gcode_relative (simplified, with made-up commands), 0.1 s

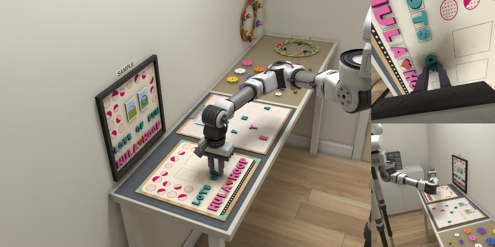R 636 148 14, 0 0 -100, 100 1 0, 23. Base. Camera 135 1134 929, 44 -72 -54, -87 -48 -7

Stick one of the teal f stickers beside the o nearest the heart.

G91 G1 X0.0 Y0.1 Z-0.5 A-0.2 B0.0 C0.0 S38.3
